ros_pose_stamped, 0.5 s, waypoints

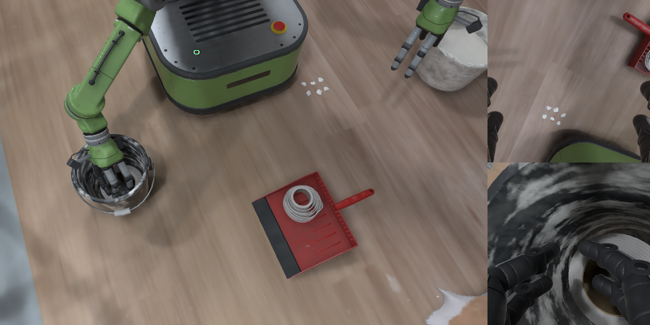R 382 -453 108, 58 -5 -81, -75 -42 -51, 17, tips 18 -15 147, 18 18 150, -18 31 146, -18 -24 147. L 435 345 373, 13 -5 -99, 41 -91 10, 126, tips 18 74 147, 18 -74 147, -18 -74 147, -18 74 147. Camera 818 -349 1101, -35 22 -91, 41 91 7
right_pose: {position: {x: 0.3821, y: -0.4528, z: 0.1081}, orientation: {x: -0.797, y: 0.519, z: -0.272, w: 0.144}}
right_gripper: {position: 0.0170}
right_thumb: {thumb_x: 0.0184, thumb_y: -0.0151, thumb_z: 0.1468}
right_index: {index_x: 0.0184, index_y: 0.0179, index_z: 0.1497}
right_middle: {middle_x: -0.0184, middle_y: 0.0310, middle_z: 0.1465}
right_ring: {ring_x: -0.0184, ring_y: -0.0244, ring_z: 0.1468}
left_pose: {position: {x: 0.4346, y: 0.3448, z: 0.3728}, orientation: {x: 0.974, y: 0.215, z: 0.058, w: 0.037}}
left_gripper: {position: 0.1261}
left_thumb: {thumb_x: 0.0184, thumb_y: 0.0740, thumb_z: 0.1466}
left_index: {index_x: 0.0184, index_y: -0.0741, index_z: 0.1465}
left_middle: {middle_x: -0.0184, middle_y: -0.0741, middle_z: 0.1465}
left_ring: {ring_x: -0.0184, ring_y: 0.0741, ring_z: 0.1465}

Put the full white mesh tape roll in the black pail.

right_pose: {position: {x: 0.3581, y: -0.4490, z: 0.1794}, orientation: {x: -0.799, y: 0.515, z: -0.274, w: 0.145}}
right_gripper: {position: 0.0782}
right_thumb: {thumb_x: 0.0184, thumb_y: -0.0493, thumb_z: 0.1470}
right_index: {index_x: 0.0184, index_y: 0.0493, index_z: 0.1469}
right_middle: {middle_x: -0.0184, middle_y: 0.0492, middle_z: 0.1466}
right_ring: {ring_x: -0.0184, ring_y: -0.0490, ring_z: 0.1469}
left_pose: {position: {x: 0.4347, y: 0.3450, z: 0.3726}, orientation: {x: 0.974, y: 0.215, z: 0.059, w: 0.037}}
